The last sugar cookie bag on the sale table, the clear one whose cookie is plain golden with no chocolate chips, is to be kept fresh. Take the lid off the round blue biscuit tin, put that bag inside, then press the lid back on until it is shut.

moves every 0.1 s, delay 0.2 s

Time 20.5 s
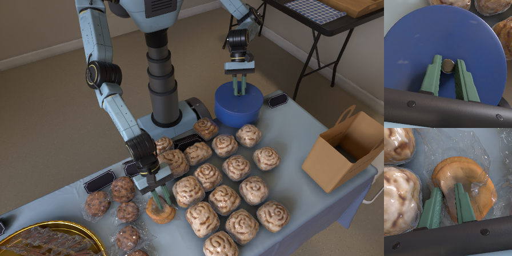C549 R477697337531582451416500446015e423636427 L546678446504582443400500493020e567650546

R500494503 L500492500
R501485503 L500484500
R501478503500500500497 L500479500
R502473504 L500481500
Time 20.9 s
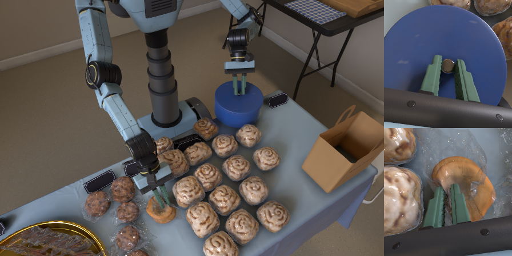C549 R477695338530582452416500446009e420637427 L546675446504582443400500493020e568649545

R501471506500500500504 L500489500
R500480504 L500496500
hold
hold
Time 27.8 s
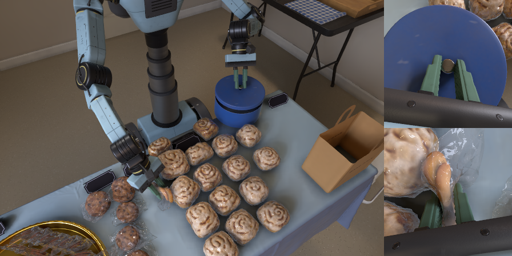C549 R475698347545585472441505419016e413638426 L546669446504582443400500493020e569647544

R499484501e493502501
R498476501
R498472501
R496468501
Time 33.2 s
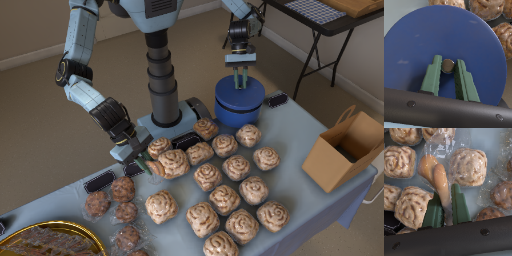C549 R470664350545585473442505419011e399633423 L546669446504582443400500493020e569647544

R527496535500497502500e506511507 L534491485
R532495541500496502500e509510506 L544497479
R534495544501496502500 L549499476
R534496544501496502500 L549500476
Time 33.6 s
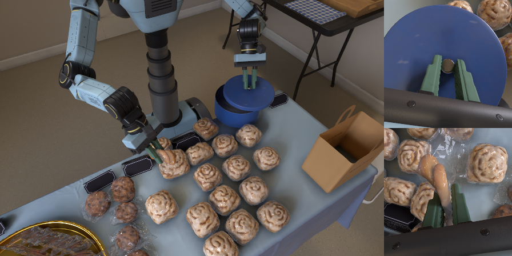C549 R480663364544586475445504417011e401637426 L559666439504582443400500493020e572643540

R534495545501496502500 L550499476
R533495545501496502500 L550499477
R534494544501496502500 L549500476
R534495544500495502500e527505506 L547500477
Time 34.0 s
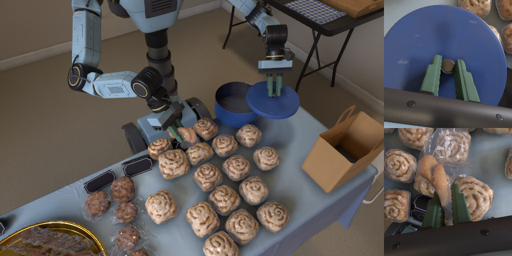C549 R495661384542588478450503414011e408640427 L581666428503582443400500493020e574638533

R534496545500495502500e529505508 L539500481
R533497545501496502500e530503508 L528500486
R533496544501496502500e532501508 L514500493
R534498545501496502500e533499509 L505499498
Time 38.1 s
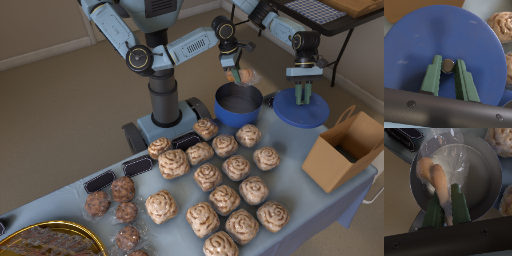C549 R545659449536593488468500405011e455631441 L599666420504582443400500493020e574631522

hold
hold
hold
hold
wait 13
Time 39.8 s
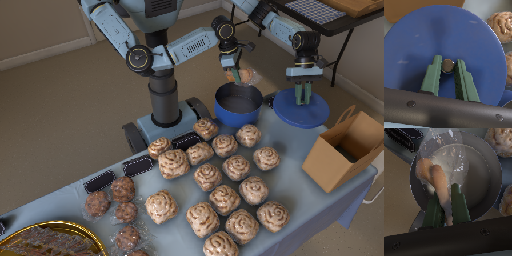C549 R545659449536593488468500405011e455631441 L599666420504582443400500493020e574631522

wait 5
R496514501
R494529502
R494543502 L499500500
R497550501
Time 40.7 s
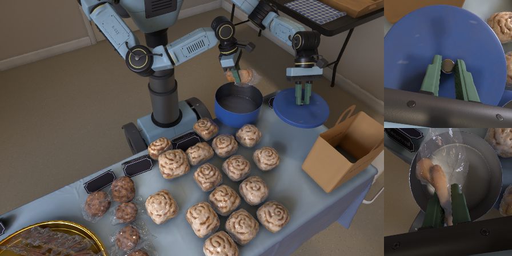C549 R544663449535593488468500405011e453634441 L599666420504582443400500493020e574631522

R499548500
R500539500
R500529501
R500519501499500500540
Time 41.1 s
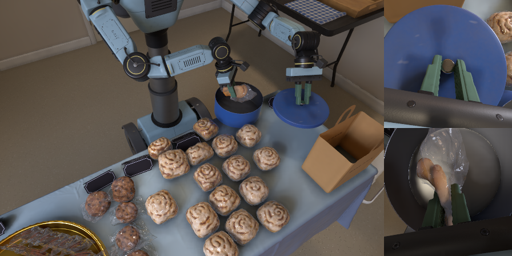C549 R543683449535593489468500405011e449641445 L599667420504582443400500493020e574631522

R500509501499500500540
R499503500500500500540
R499500500500500500536
hold
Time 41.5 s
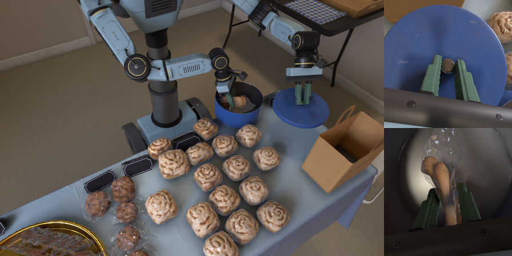C549 R543691450535593488468500405042e449643446 L599667420504582443400500493020e574631522

R500500500
hold
hold
R500490500
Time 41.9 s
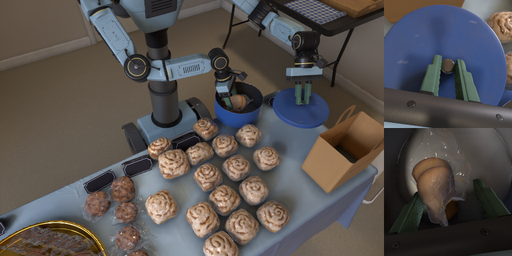C549 R543691450535593488468500405070e449643446 L599667420504582443400500493020e574631522

R500479500
R501468499
R501461499
R500459500e506488494
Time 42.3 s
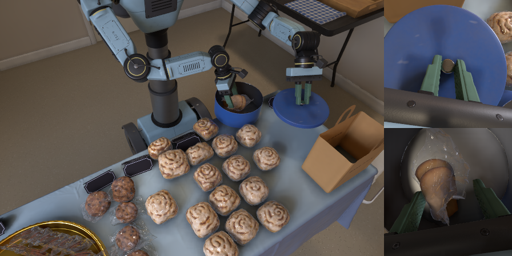C549 R543685450535593488468499405070e449640444 L599667420504582443400500493020e574631522

R500461500
R501469500
R501478500
R500488500
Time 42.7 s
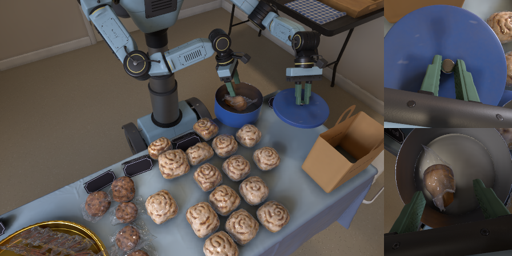C549 R543667449536593488468499405070e452635441 L599667420504582443400500493020e574631522

hold
hold
hold
hold
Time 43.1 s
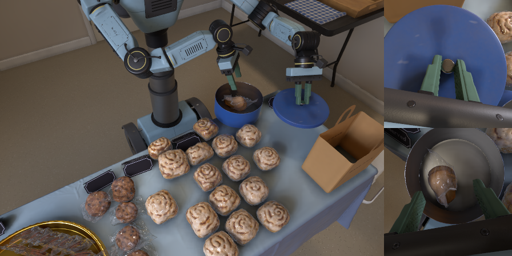C549 R543663450535593488468500405070e453633441 L599667420504582443400500493020e574631522

hold
hold
hold
hold
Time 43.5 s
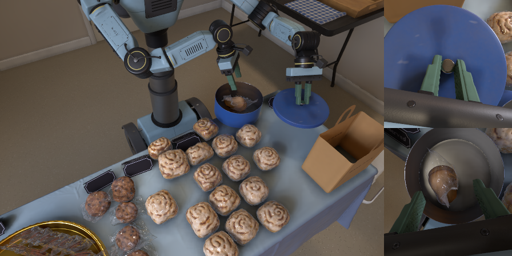C549 R543663449535593488468499405070e453633441 L599667420504582443400500493020e574631522

hold
hold
hold
hold
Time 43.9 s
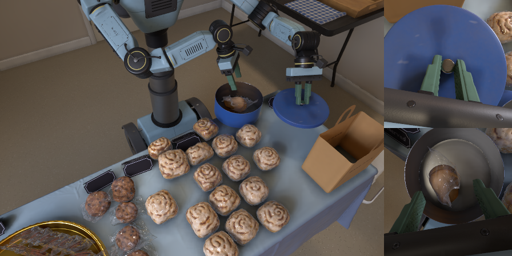C549 R543663449535593488468499405070e453633441 L599667420504582443400500493020e574631522

hold
hold
R499499499
R492497490500500499500
R484493480 L498499501
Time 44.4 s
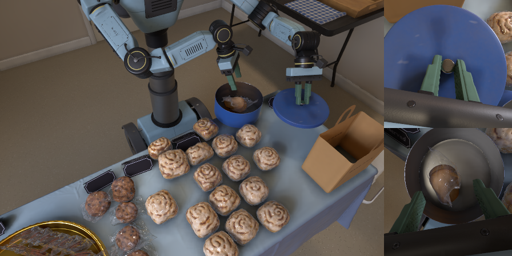C549 R543663449535593488468499405070e453633440 L599667420504582443400500493020e574631522

R477490470500500498500 L489499505
R473488464499500497500 L478500512
R470487461499500497500 L466500518499500499500
R470487461499500498500 L458499521498500499500
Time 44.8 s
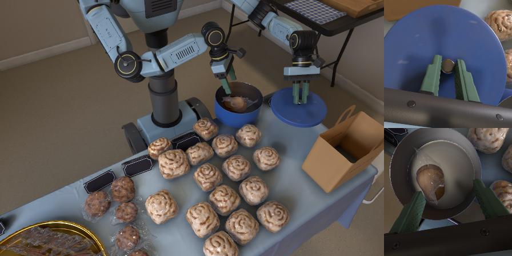C549 R533659437538591487468500405070e442633433 L594666422504582443400500493020e574633526

R470487460499500498500e468498485 L455500523498500499500
R471487459499501498500 L455500523
R472488459499501498500 L454500523498501500500e494514521
R472488458499500497506 L454500522498500500500
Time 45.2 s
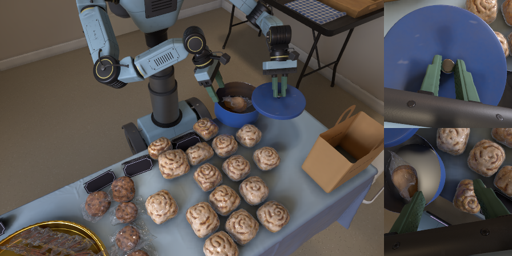C549 R520653420541590486468500405070e427632426 L575666432506580440400502493020e574639538

R472488458499500497500 L455500522498500499500
R473488458499500498505 L455500522
R474488458499501498500 L459501521499500499500
R474489457499501498505 L465502518
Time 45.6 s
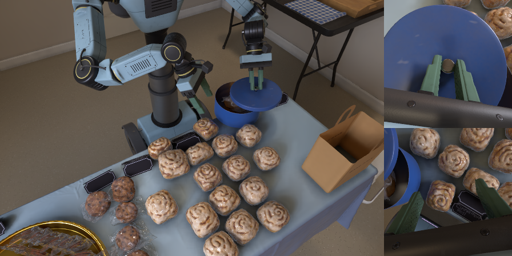C549 R508648402545588484468500405082e414628421 L555666442507578438400503493020e571645545

R475489456499500498500 L477508511499500500500
R475489456499500498505 L490513504
R475489456499501498500 L497510501
R475490457499501498505
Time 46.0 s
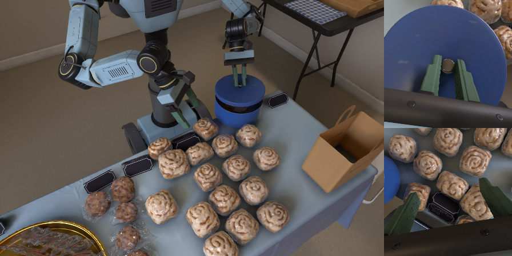C549 R497643382548586483467500406092e406624418 L545669448507577437400504493020e568649549

R475489457499500497500
R475489456499500497506
R475489456499501498500
R475489456499501498505
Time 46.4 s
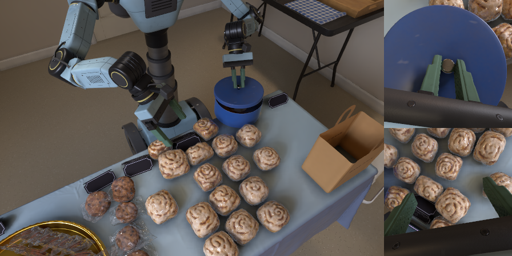C549 R485638363551584482467500406103e402618417 L545670448507577437400503493020e568649549

R476489458499501498500
R477490459499501498500
R481492466
R486494476499500499500
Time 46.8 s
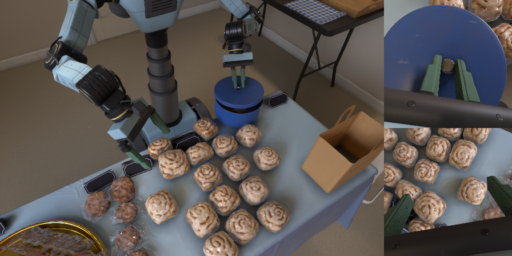C549 R475633345553583481466500406108e404610414 L545670448507577437400504493020e568649549

R493497488 L500500500
hold
R500500499
hold
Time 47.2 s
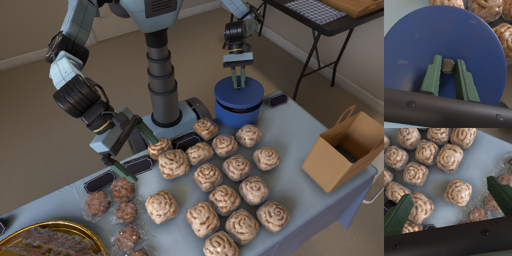C549 R471632338554582481466500406108e407606413 L545670448507577437400504493020e568649549

hold
L500506500
L500512499
L501509497
L502503495
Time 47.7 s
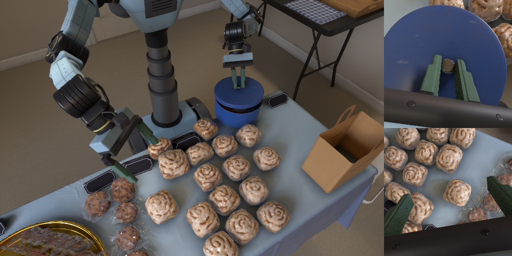C549 R471632338554582481466500406108e407606413 L545672448507577437400504493020e567650549

L503500495
L502501497
L501502498502500501500
L501503498504500502500
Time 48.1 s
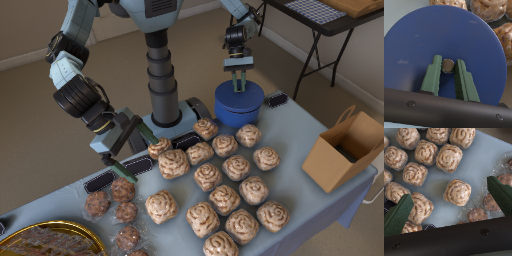C549 R471632338554582481466500406108e407606413 L546674446507577437400503493020e567650548

L501506498505500503500
L500509499504500502500
L500510500502500501500
L500509500
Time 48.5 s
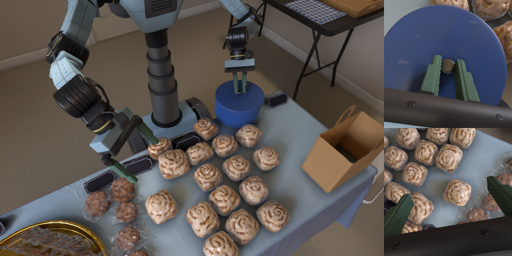C549 R471632338554582481466500406108e407606413 L546676445504581442400500493020e567650546

L501507500
hold
hold
L500504500
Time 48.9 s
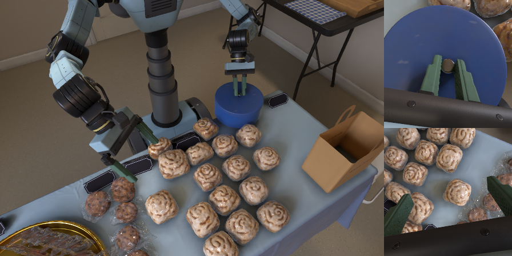C549 R471631338554582480466500406108e407606413 L546678445504581442400500493020e566650546

L500504500502500500510
L500503500502500500507
hold
hold
L500499501500500500520
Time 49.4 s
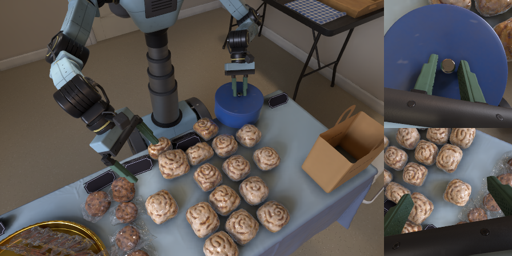C549 R471632338554582481466500406108e407606413 L546678445504582443400500493027e566650546

L500488501
L501474501500500500534
L500462505
L499454510500500500515
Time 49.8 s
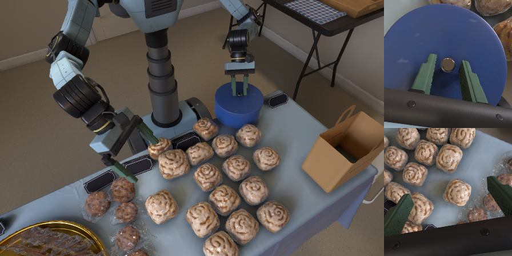C549 R471632338554582481466500406108e407606413 L546675445504582443400500493048e568649544

L499451511499500500500
L499450510498500500500
L499449508496500500500
L499448507494500499500
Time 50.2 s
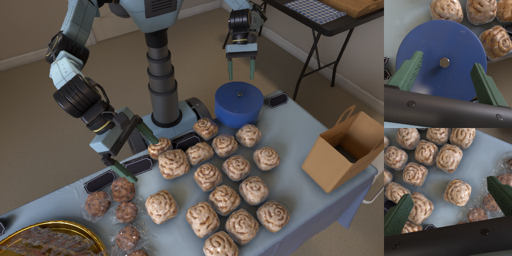C549 R471631338554582481466500406108e407606413 L546655449504581442400500493070e573642541

L500449506493500499500
L500451505493500500500
L500460504494500500500
L499472502496500499500
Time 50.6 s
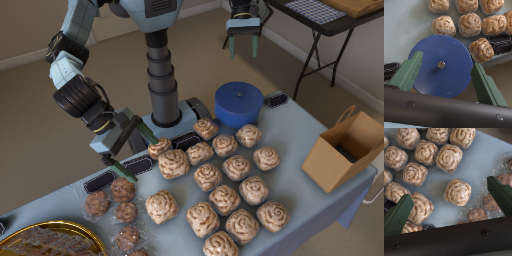C549 R471632338554582481466500406108e407606413 L546632452505575435400500493070e577635536

L499485501
L500495500
hold
hold
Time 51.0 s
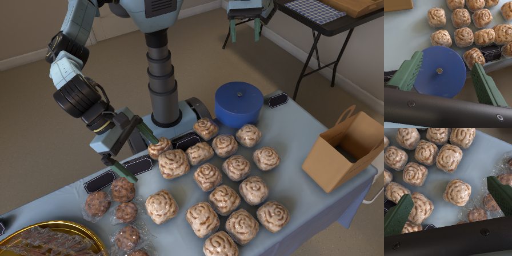C549 R471632338554582481466500406108e407606413 L545621453505572431400501493070e578632533

hold
R500503500e501506500 L500503500e499505501
R500509500e501512500 L500509500e499511501
R501516500e501517500 L500516500e500517501
R500521500e500520500 L500521500e500521501
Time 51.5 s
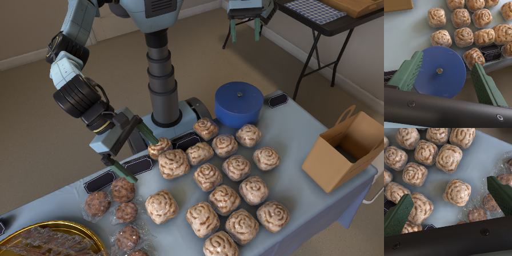C549 R471632338554582480466500406108e408608413 L546623453505572431400500493070e578634534

R500525500e499523500 L500525500e499523504
R500523500e499521500 L500523500e500521503
R500520500e500520500 L500520500e500520501
R500519500e500519500 L500519500e500520501
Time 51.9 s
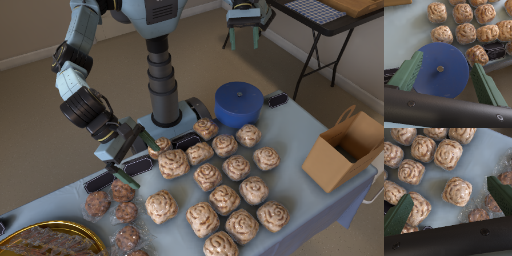C549 R471642338554582481466500406108e408617413 L545633453505572431400500493070e578643535

R500518500e500518500 L500518500e500519501
R500518500e500518500 L500518500e501518500
R500519500e500519500 L500519500e501519500
R500518500e500519500 L500518500e500519500
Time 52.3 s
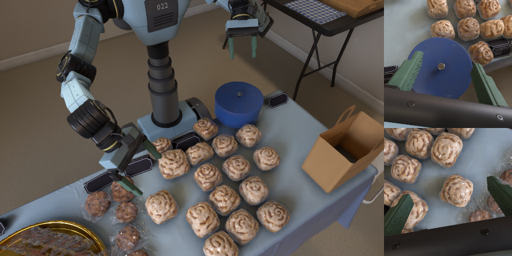C549 R471651338554582481466500406108e408626413 L545641453505572431400500493070e578651535

R500517500e500517500 L500517500e500518500
R500517500e500517500 L500518500e500518501
R500517500e500518500 L500517500e501518500
R500518500e500518500 L500517500e501518500
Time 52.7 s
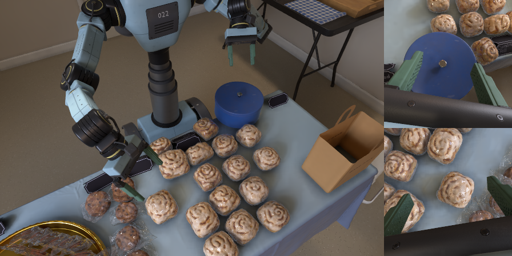C549 R471659338554582481466500406108e408634413 L545649453505572431400500493070e578660535

R500518500e500518500 L500518500e500519500
R500518500e500518500 L500518500e500519500
R500517500e500518500 L500517500e501518500
R500514500e500516499 L500514500e501516497
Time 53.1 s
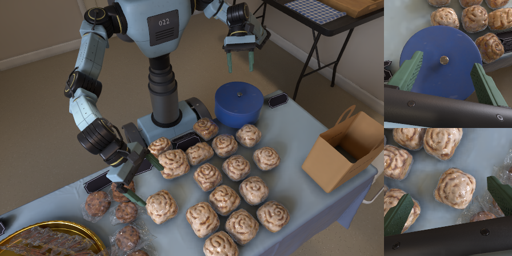C549 R471667338554582481466500406108e408642413 L545657453505572431400500493070e578668535

R500508500e500511499 L500508500e501512496
hold
hold
L500501500
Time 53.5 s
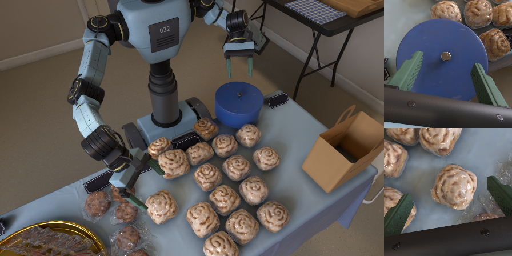C549 R471672338554582480466500406108e408646413 L546661453505572431400501493070e578672533

hold
hold
R504514497500501500500
R507527495500502500500
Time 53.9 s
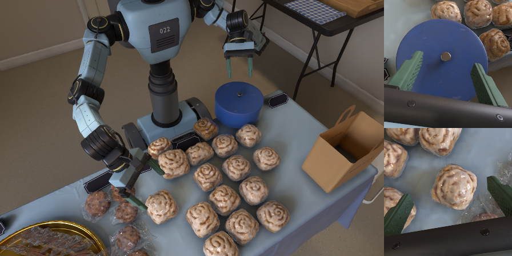C549 R471671338554582480466500406108e408646413 L546662453505572431400501493070e578672533

R508532495500503500500
R506528495
R505525497500501500500
R504521498
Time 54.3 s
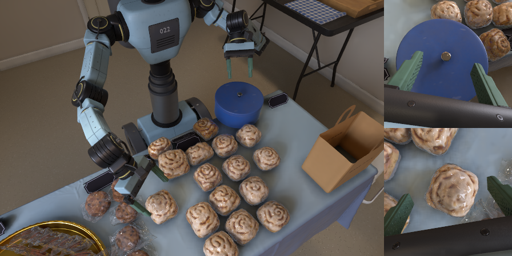C549 R473682336553582479463500407108e412650414 L546662453505572431400501493070e578672533

R503520499
R502518499
R501512500
R500506500
